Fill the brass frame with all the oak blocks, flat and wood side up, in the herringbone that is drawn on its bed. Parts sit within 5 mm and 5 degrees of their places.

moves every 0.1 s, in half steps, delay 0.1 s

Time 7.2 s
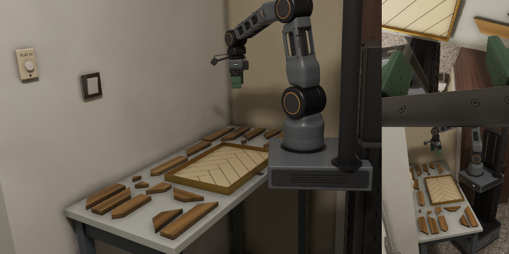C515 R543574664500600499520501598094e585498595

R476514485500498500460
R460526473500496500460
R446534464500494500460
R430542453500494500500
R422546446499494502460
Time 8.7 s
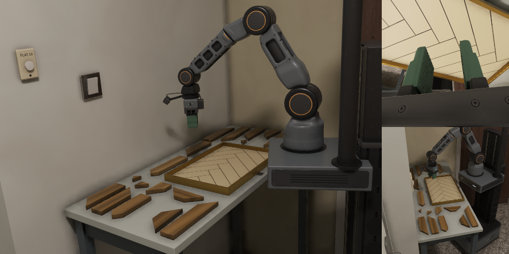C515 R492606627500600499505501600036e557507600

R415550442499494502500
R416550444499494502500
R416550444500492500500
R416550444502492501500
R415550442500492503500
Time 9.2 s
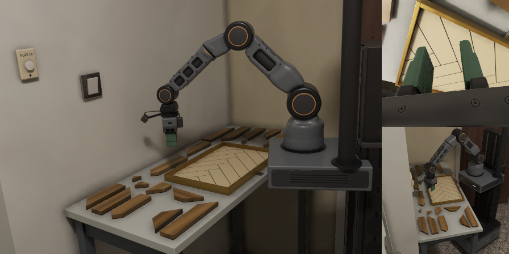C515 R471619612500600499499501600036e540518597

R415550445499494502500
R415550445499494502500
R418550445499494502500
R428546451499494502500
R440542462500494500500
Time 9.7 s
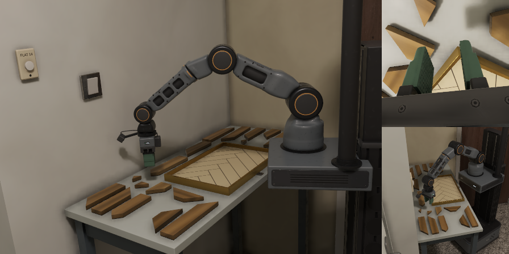C515 R450632597500600499493501600036e524536592

R458534475
R475526486500498503500
R490514494
hold
hold
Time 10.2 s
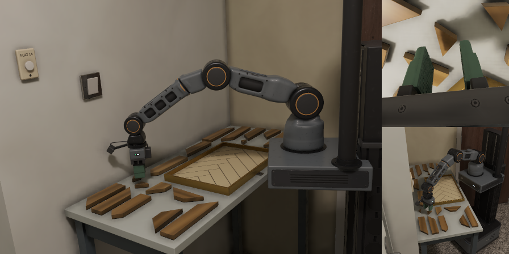C515 R442639592499600499490501600036e517549589

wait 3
R502504504501500498500
R505512507500500497500
R503526505500500497500
R502536504
R500536500
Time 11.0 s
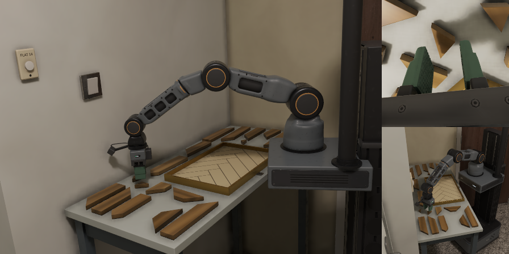C515 R443642593501600499490501600036e517551589

R500530500
R500518500
hold
hold
R500498500500500500480
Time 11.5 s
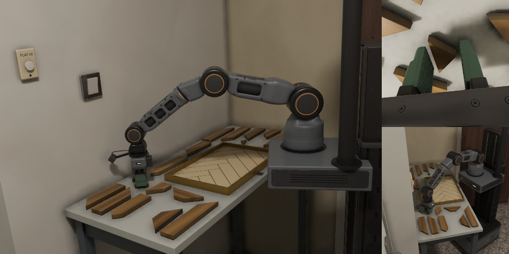C515 R443648593501600499490501600036e515555589

hold
hold
hold
hold
hold
hold
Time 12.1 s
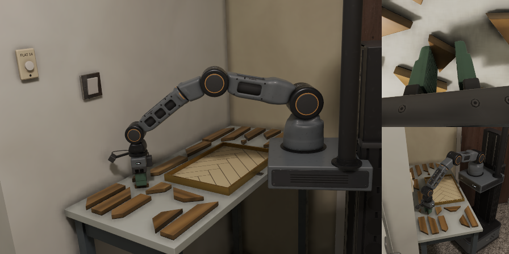C515 R443648593501600499490501600026e515555589

hold
R500486500
R503470500
R515452497500506500500
R532446496500512500500
R559454493500524500500
R583470490500532500500
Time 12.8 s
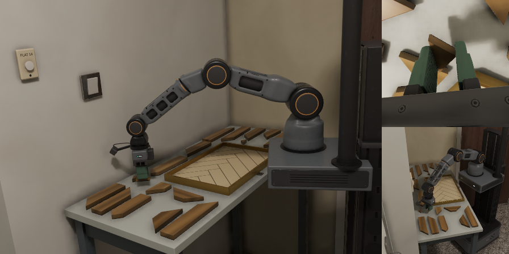C515 R446639592500600499494501600026e518546589

R595484487500538500500
R598494487498538499500
R598500487498538499500
R597500489500538497500
R597500489501538498500
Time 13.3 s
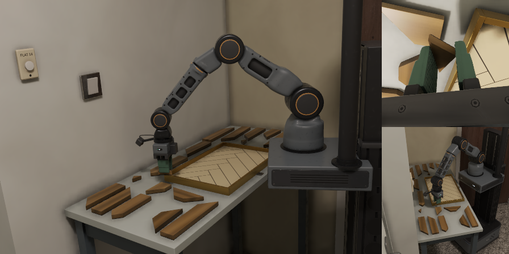C515 R469635590500600499526501597026e530526588

R594502489500536500500
R584506488498532499500
R570510492498528499500
R548514494500520500500
R530516496500512500500
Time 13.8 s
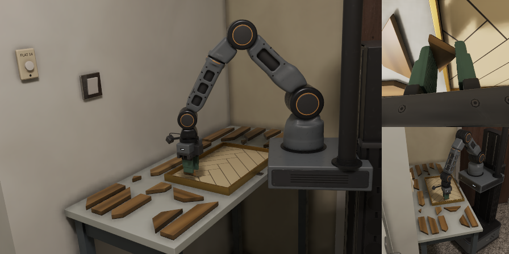C515 R492636587500600499554501584026e540516586

R513512498
hold
hold
hold
R500510500
R500522500
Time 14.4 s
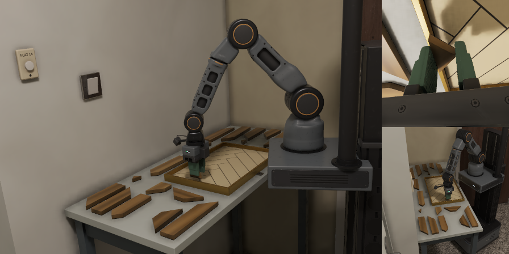C515 R496638587500600499559500581026e540516586

R498524499
R495516496
R495510496
R498506499500500500510
R498504499500500500507
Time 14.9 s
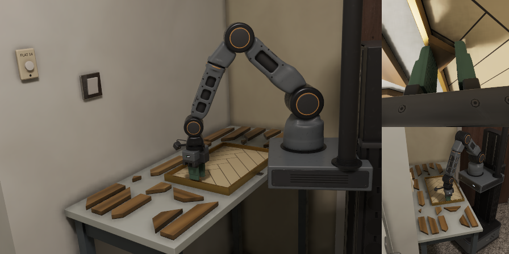C515 R496643587501600499558500581025e537519586

hold
hold
hold
hold
hold
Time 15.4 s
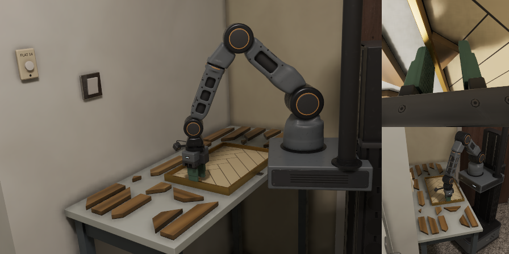C515 R495643586501600500558500581032e537519586

hold
R498488499500498500500
R496478499500492500526
R489476501500484500500
R482480500500474500500
R474486499500466500500
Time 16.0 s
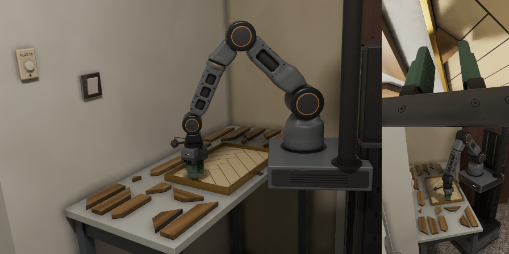C515 R494640586501600499552500586033e538518586

R473492498500462500500
R472496499500462500500
R472498499500460500500
R472498499500460500500
R473500498500460500500
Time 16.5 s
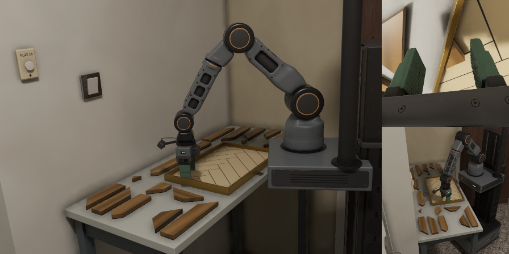C515 R487638586501600499519500598058e537519586

R472500499500460500500
R472500499500460500500
R472500499500462500500
R470500498499462502500
R473500498500460500500
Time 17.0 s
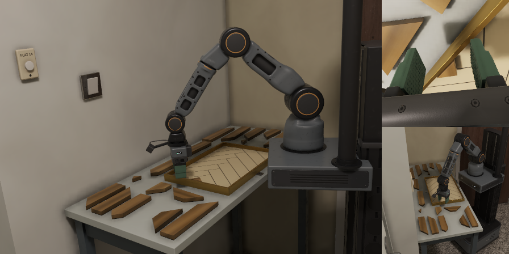C515 R479638585501600499484501599058e534522585

R472500499500460500500
R472498499502460501500
R472500499500462500500
R472500499500460500500
R472502499500460500500
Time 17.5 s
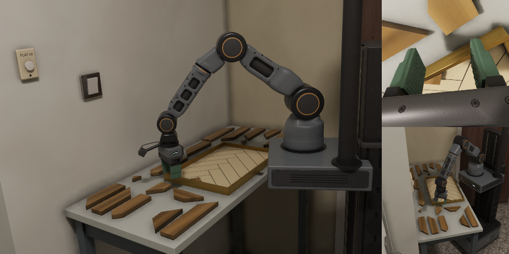C515 R472638585501600500450501587058e530526585

R473504498499460502500
R473504498499462502500
R474508499500466500500
R477512499500472500500
R486520498500480500500
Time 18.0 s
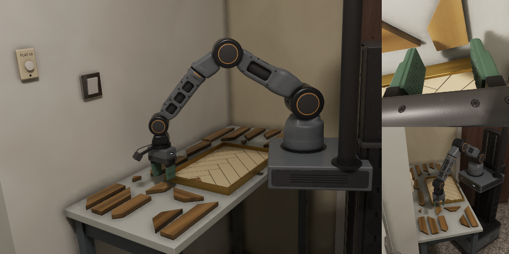C515 R465639584501600499424501565058e527531585

R493522499502488501500
R497516500
hold
hold
hold
R500512500
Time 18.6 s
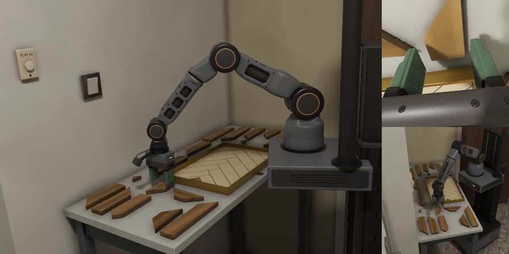C515 R463643584500600500419500559058e524534585

R502524501
R500526503
R499518502
R500510500
hold
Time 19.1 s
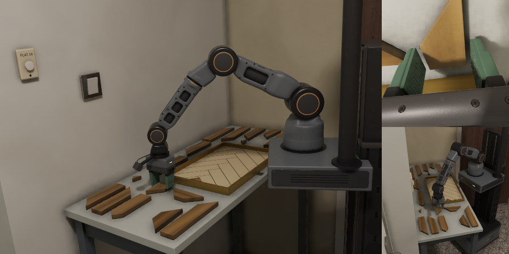C515 R463648584500600500419500559058e523537585

hold
R500500500500500500480
hold
hold
hold
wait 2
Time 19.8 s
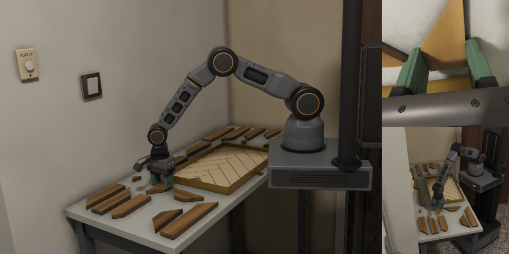C515 R463648584500600500419500559049e523537585

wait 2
R500484500
R502468501
R512452505500508500500
R523450510498518499500
R535460514498528499500
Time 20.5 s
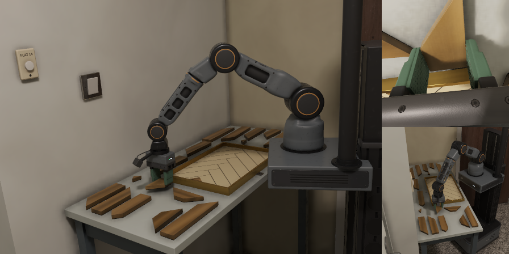C515 R464642585500600500420500560048e525533585

R544474517500536500500
R548486518500540500500
R551492518500540500500
R550498519500538500500
R551500520501538498500
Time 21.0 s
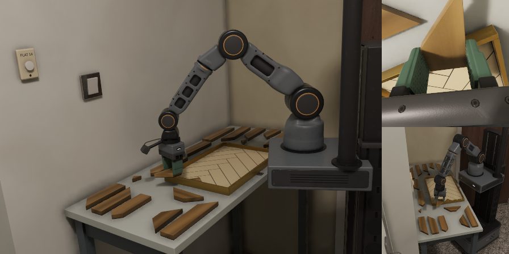C515 R475636589500600499443501582048e533523587

R550502519500540497500
R548504518500538500500
R544506517500534500500
R537508516500528500500
R525512511500520500500
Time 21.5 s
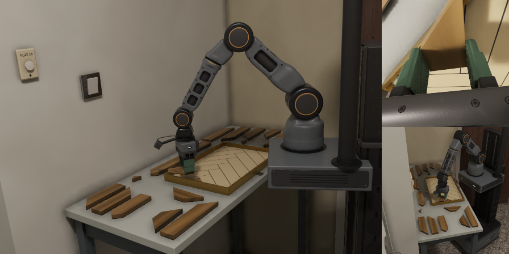C515 R488636594500600500473500596048e538518590

R516516506500512500500
R507512501
R502504501500502500500
hold
R500500500
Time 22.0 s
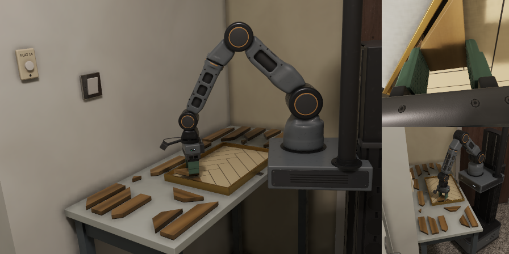C515 R491639596500600500484500599048e538518591

R498502499
R498510499
R498518499
R500520497
R500514497
